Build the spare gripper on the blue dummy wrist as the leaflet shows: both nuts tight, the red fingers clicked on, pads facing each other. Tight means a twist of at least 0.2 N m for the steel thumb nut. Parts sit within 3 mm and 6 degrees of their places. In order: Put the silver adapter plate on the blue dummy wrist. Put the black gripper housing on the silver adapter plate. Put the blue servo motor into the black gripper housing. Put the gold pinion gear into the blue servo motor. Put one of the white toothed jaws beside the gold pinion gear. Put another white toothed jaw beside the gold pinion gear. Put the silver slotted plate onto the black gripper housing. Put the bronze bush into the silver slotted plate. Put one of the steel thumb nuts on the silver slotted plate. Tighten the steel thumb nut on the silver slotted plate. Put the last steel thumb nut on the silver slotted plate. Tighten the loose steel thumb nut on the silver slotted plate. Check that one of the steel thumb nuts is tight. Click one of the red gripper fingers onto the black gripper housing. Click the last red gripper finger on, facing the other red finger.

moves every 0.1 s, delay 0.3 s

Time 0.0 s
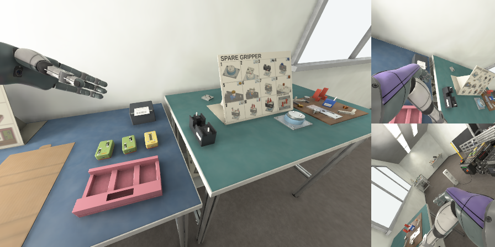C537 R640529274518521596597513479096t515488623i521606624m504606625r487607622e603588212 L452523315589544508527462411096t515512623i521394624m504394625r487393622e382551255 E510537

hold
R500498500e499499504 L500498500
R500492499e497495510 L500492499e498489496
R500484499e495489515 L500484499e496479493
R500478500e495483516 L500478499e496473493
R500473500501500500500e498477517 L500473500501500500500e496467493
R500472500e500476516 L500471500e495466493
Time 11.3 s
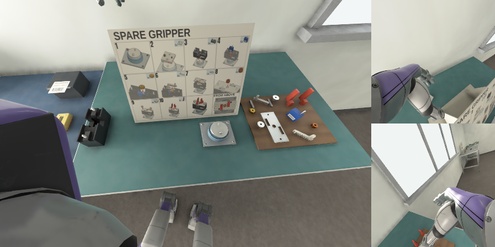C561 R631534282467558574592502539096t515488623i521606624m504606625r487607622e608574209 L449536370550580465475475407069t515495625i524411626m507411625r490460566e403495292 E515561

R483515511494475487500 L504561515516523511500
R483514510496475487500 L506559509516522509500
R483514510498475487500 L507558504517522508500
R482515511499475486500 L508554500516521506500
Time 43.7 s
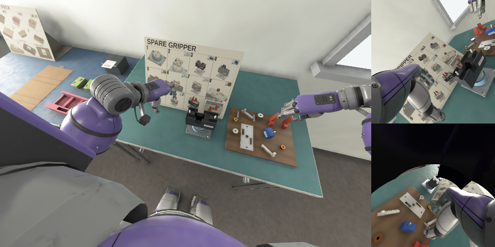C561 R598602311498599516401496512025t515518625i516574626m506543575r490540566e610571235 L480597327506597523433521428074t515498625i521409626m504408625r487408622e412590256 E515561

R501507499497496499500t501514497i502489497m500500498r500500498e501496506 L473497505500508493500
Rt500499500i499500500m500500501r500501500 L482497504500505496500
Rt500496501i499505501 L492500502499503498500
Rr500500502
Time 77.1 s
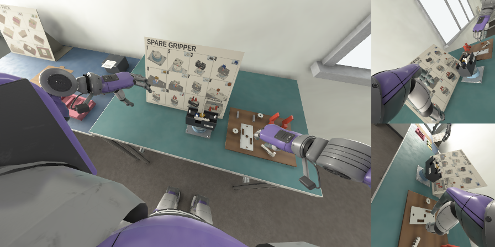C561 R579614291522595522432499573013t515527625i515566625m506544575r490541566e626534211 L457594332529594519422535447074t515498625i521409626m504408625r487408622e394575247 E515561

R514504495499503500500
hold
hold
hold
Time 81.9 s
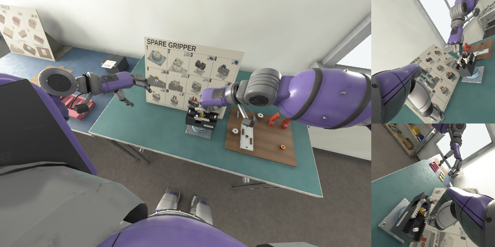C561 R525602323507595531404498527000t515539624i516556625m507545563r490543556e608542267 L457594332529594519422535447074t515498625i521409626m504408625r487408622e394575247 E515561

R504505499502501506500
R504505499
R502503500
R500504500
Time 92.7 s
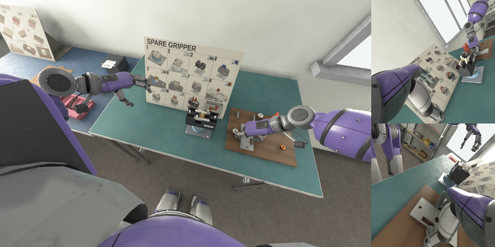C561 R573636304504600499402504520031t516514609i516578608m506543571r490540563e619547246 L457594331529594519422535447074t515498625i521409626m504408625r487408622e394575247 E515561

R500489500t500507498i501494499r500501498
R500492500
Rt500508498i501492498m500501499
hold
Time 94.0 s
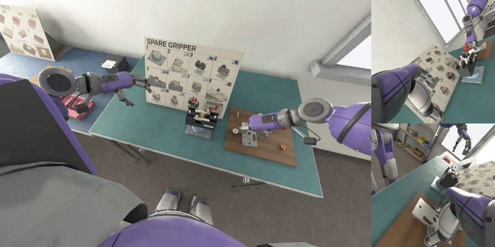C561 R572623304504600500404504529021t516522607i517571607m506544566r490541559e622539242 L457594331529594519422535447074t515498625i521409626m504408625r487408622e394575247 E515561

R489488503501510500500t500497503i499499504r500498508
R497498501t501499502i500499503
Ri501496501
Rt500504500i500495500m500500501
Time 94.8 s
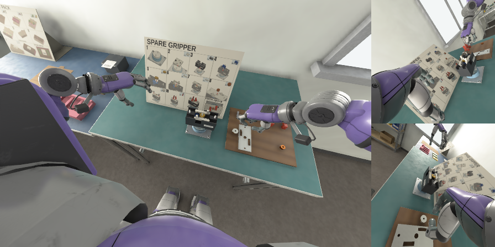C561 R564610306507600503420504559007t518530606i518560608m506544574r490540566e624532239 L457594332529594519422535447074t515498625i521409626m504408625r487408622e394575247 E515561

Rt500503500i500496500
R501502499501499500500t500499500i499507500
R505511498503492499500t500493500i498514499
R509521495505485499500t499487500i498518499
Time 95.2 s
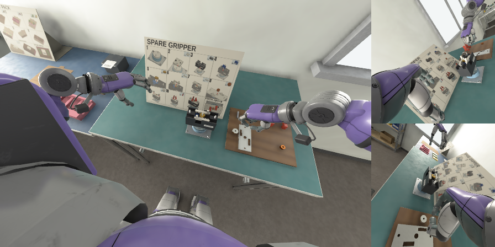C561 R564610307507600503420504559000t518535607i519554608m506544574r490540566e624532239 L457594332529594519422535447074t515498625i521409626m504408625r487408622e394575247 E515561

R512526495502480500500t499484500i498517499
R513527496497479500500t498484505i498516505
R511524498493481501500t498488506i498511506
R508519498492485502500
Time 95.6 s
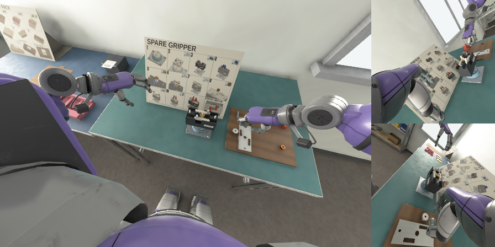C561 R566614306507600507414502550010t517529607i518566607m506544574r490540566e624534238 L457594332529594519422535447074t515498625i521409626m504408625r487408622e394575247 E515561

R505511499495492502500
Rt499499500
Rt500499500
hold
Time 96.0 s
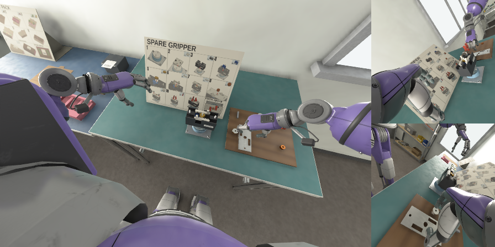C561 R571624304504600501404503526035t515513612i515582613m506544574r490540566e622539243 L457594331529594519422534447074t515498625i521409626m504408625r487408622e394575247 E515561

hold
R498508496499499499500
R497516491
R498521492
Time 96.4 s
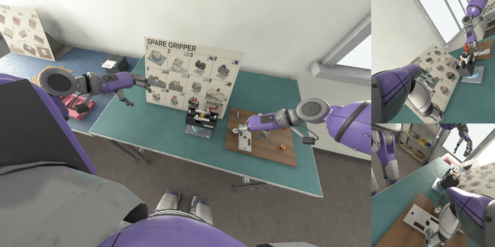C561 R571625304503600500403503524037t515511613i515582613m506544574r490540566e621540244 L457594332529594519422535447074t515498625i521409626m504408625r487408622e394575247 E515561

R499520495
R499516498
R500511499e498503504
R500507500
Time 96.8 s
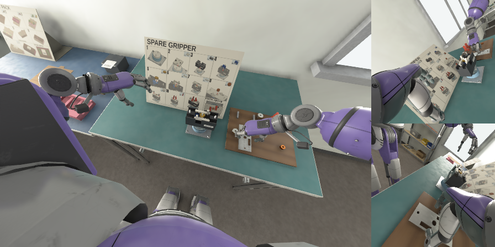C561 R570631301504600499403504523037t515511613i515582613m506544574r490540566e621542244 L457594332529594519422535447074t515498625i521409626m504408625r487408622e394575247 E515561

R500505500t500503496i500497496
R500503500t501506494i501495494
hold
R500501500t501502498i500501501
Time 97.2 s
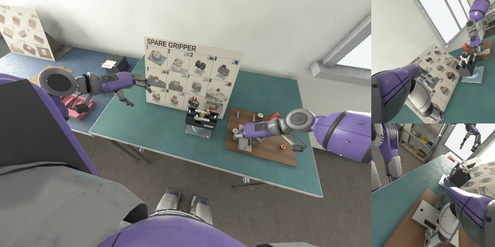C561 R570635301503600499403504523036t515511612i515581613m506544574r490540566e620544246 L457594331529594519422535447074t515498625i521409626m504408625r487408622e394575247 E515561

Rt499503500i500496501m500500499r500500499
Rt500506500i501493500m500500497r500500497
Rt499506500
R501500498t500507499m500500497r500500497
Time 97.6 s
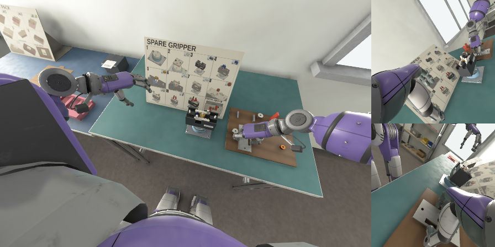C561 R570636301503600499403504523032t516515608i516580609m506544574r490540566e620545246 L457594331529594519422535447074t515498625i521409626m504408625r487408622e394575247 E515561

R502499496i501493498m500500497r500500497
R503499493t500508498i501492498m500500497
R503500492t500509498i501491498m500500497r500500497
R504500492
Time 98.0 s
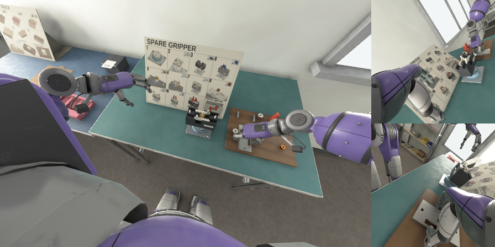C561 R570636300503600499403504523031t516515609i516579609m506544571r490540562e620545245 L457594331529594519422535447074t515498625i521409626m504408625r487408622e394575247 E515561

R503500492t500508498i501493498m500500498
R502500494t500503500i500497500m500500501r500500501
Rt500499501i500500501
Rt500498502i500501502
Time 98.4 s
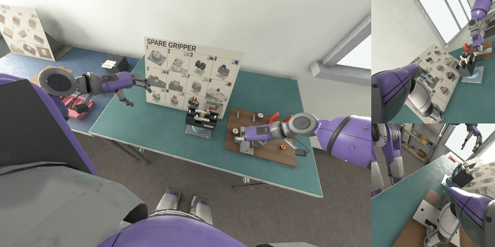C561 R572636297504600499403504523031t516515609i516579609m506544567r490540559e621544243 L457594331529594519422535447074t515498625i521409626m504408625r487408622e394575247 E515561

Rt500498503i500503504
Rt500498503
hold
R500500500
R500499500i500502502
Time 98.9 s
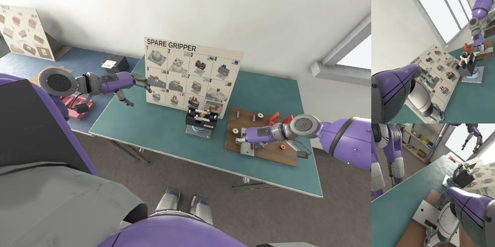C561 R572636296503600499403504523034t515513611i516580611m506544568r490540560e621544241 L457594331529594519422535447074t515498625i521409626m504408625r487408622e394575247 E515561

hold
R500498501
R500497501i499501501
R500495501i499501500m500500501r500500501
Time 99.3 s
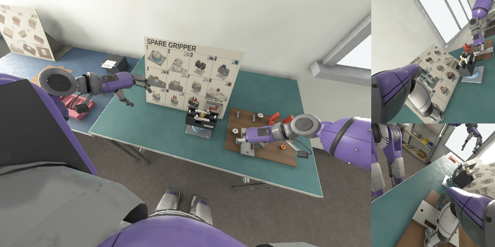C561 R572635296503600499403504523035t516512613i516581613m506544569r490540560e621543241 L457594331529594519422535447074t515498625i521409626m504408625r487408622e394575247 E515561

R502494505i500500499m500500503r500500503
R503493510i500500499m500500504r500500504
R502496508m500500504r500500504
R500499503
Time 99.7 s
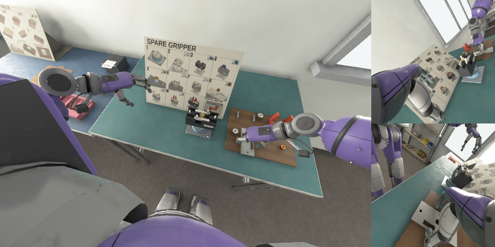C561 R572634296504600499403504523036t516512613i515582614m506544569r490540561e622543241 L457594331529594519422535447074t515498625i521409626m504408625r487408622e394575247 E515561

Rt500499500r500500502
R500500500m500500501
hold
R500503500
R500507500501500501500
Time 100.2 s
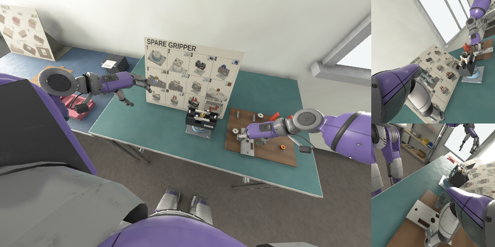C561 R573632299504600499403504523036t516512613i515582613m506544574r490540566e621543242 L457594331529594519422535447074t515498625i521409626m504408625r487408622e394575247 E515561

R500508500
R500507500
R500505500
R500504500t500503496i500497496
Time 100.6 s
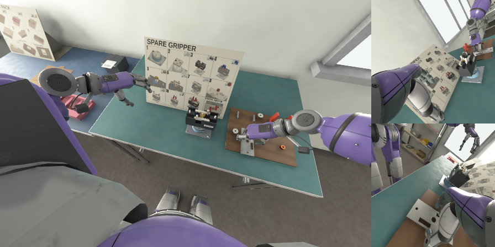C561 R573634299503600500403503523036t516511613i515582613m506544574r490540566e621543242 L457594331529594519422535447074t515498625i521409626m504408625r487408622e394575247 E515561

R501504500t501505494i501495494
R501504500
R500502500t499499501i500500501
Rt499503502i500496501m500500499r500500499
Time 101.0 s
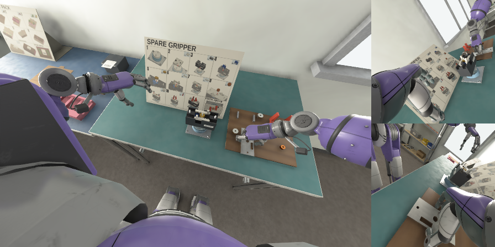C561 R573636299503600500403503523034t516513610i515580611m506544574r490540566e621545243 L457594331529594519422535447074t515498625i521409626m504408625r487408622e394575247 E515561

Rm500500498r500500498
Rt501505499i501495498m500500497r500500497
hold
Rm500500498
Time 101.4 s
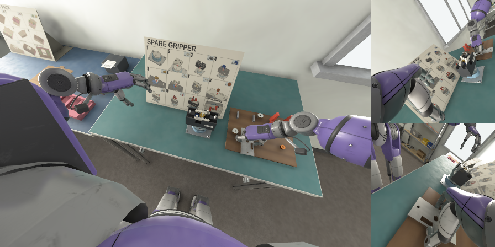C561 R573636299503600500403503523032t515514609i516579609m506544574r490540566e621545243 L457594332529594519422535447074t515498625i521409626m504408625r487408622e394575247 E515561

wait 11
R500499500
R500496500
R500492500
R500490500e502492500
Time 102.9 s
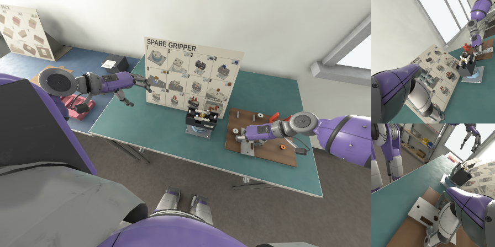C561 R573636299503600500403503523032t516514608i516579608m506544570r490540563e621545243 L457594331529594519422535447074t515498625i521409626m504408625r487408622e394575247 E515561

R500489499t500506499i500494499m500500499r500501498
R500489500
R500492500t500508498i501493498m500500498
hold
